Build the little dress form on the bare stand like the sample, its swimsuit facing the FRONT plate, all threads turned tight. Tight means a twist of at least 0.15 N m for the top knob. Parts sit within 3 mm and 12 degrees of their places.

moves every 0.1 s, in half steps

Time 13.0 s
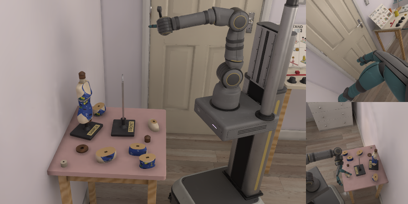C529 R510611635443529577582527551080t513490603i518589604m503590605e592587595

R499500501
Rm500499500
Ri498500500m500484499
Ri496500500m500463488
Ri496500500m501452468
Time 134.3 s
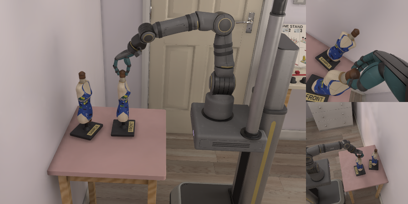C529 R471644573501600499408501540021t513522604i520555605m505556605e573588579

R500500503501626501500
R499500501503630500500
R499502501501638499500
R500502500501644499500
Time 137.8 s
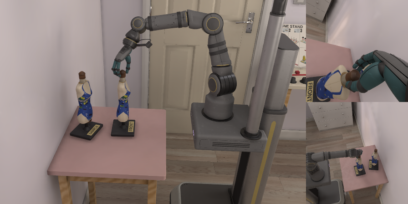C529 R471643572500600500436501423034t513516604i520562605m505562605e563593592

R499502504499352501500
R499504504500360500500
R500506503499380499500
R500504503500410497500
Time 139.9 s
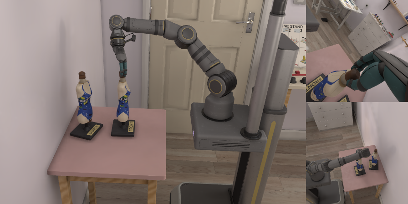C529 R471644573500600500513500401022t512520604i520554606m505555605e541609600

R500502500500636500500t501510498i499494498m500495498
R500502500500646500500t501511497i499493498
R500502500500650500500t502512497
R500502503500650500500
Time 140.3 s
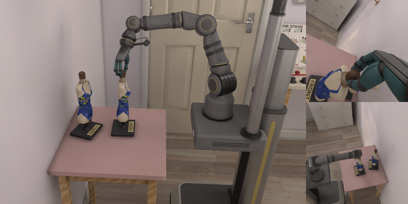C529 R471644572500600501439501420021t511521604i520554605m506555605e562593593

R500502503500650500500
R500502503500648500500
R500500503500644503500e542490389
R501500501500640503500e520500410
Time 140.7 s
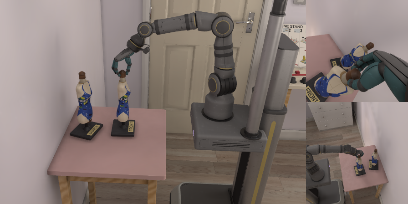C529 R470644572501600500400501491021t511522604i521554605m506556605e573587572

R500498503500636503500t504510498m499494498e497512400
R500498503501636501500
R499500501503638500500
R499502501503644500500e415574351
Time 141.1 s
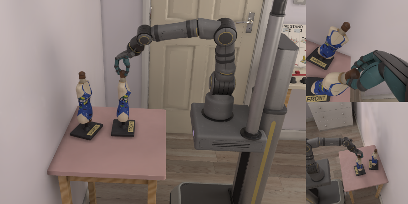C529 R471644573500600499422500563021t514521604i521555605m505555605e571591552

R499502501501646499500
R500502500500646500500
R500502500500632500500
R500502500500610500500
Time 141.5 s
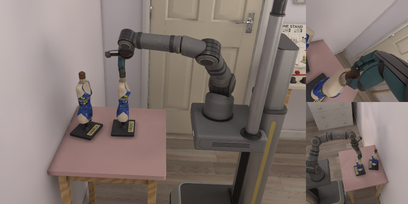C529 R470644573500600500493500600021t514521604i520555605m505555605e553606536

R503502500500576500500
R503502500499542499500t500510498i498492498
hold
hold
